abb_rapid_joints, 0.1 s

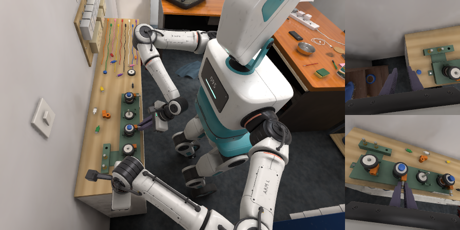R joints 100 4 -114 119 -118 93 -57, 415 -46 863, 56 -22 -80, -14 -97 17, 10. L joints 98 49 -99 97 85 -75 41, 550 247 917, 26 -3 -96, -14 -99 0, 35. Torso joints 328. Base. Camera 460 404 1617, -23 -53 -82, -96 26 10
T_ROB_R: MoveAbsJ [99.9,4.3,-114.0,118.6,-117.6,92.5,-57.0], vmax, fine, tool0;
T_ROB_R: g_MoveTo 9.7;
T_ROB_L: MoveAbsJ [98.3,49.4,-98.7,97.4,85.0,-75.3,40.8], vmax, fine, tool0;
T_ROB_L: g_MoveTo 35.2;
Set_torso [328.3];
Set_base [0.0,0.0,0.0];

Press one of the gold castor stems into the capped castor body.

T_ROB_R: MoveAbsJ [99.9,4.1,-113.6,119.0,-117.1,92.6,-57.0], vmax, fine, tool0;
T_ROB_R: g_MoveTo 0.0;
T_ROB_L: MoveAbsJ [98.3,49.5,-98.7,97.6,84.9,-75.3,40.9], vmax, fine, tool0;
Set_base [-0.3,0.0,0.0];
